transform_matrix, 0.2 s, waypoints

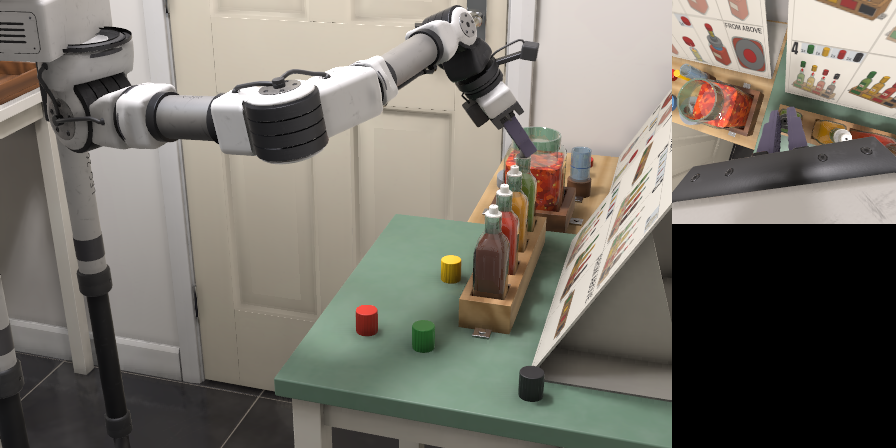R 848 221 179, 53 19 -83, 34 -94 0, 11. Base. Camera 892 -1272 712, -21 89 -41, 98 22 -3
matrix: 0.780 0.338 0.527 0.848 0.278 -0.941 0.192 0.221 0.561 -0.004 -0.828 0.179; gripper: 0.011
base: 0.000 0.000 0.000

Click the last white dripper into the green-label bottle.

matrix: 0.780 0.336 0.529 0.848 0.276 -0.942 0.191 0.221 0.562 -0.003 -0.827 0.179; gripper: 0.028
